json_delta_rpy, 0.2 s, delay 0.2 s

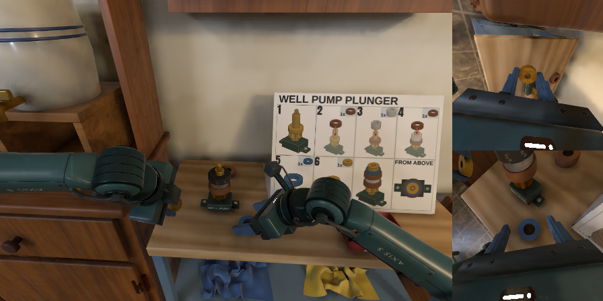R 462 -29 30, 40 56 -72, 82 -58 0, 76. L 459 148 72, 52 -10 -85, 84 -11 53, 35. Base. Camera 118 5 441, 84 5 -54, 6 -100 0

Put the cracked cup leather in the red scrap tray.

{"right": {"position": {"x": 10.1, "y": 11.1, "z": 35.6}, "rotation": {"roll": -0.4, "pitch": 0.3, "yaw": -2.1}}, "left": {"grip": 0.00}}
